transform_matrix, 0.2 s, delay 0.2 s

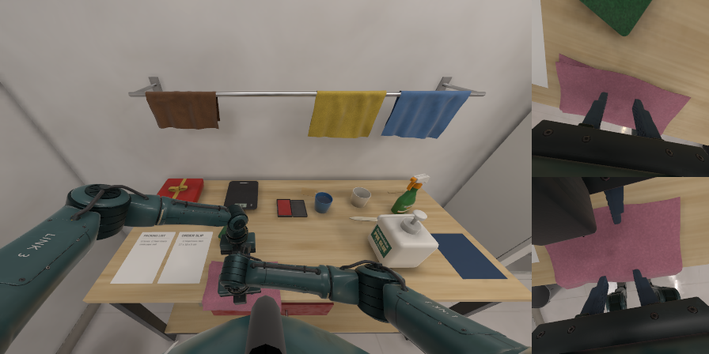R 333 70 804, 16 0 -99, 9 -100 1, 42. L 425 90 802, -15 0 -99, 8 -100 -1, 42. Base. Head 0 38. Camera 116 0 1426, 79 0 -62, 0 -100 0
right matrix: 0.984 0.088 0.156 0.333 0.089 -0.996 0.003 0.070 0.155 0.011 -0.988 0.804; gripper: 0.042
left matrix: 0.986 0.080 -0.148 0.425 0.081 -0.997 -0.001 0.090 -0.148 -0.011 -0.989 0.802; gripper: 0.042
base: 0.000 0.000 0.000
head: -0.001 0.663

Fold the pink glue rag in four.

right matrix: 0.988 0.001 0.156 0.335 0.000 -1.000 0.007 0.083 0.156 -0.007 -0.988 0.796
left matrix: 0.987 -0.010 -0.163 0.426 -0.010 -1.000 0.001 0.080 -0.163 0.000 -0.987 0.793
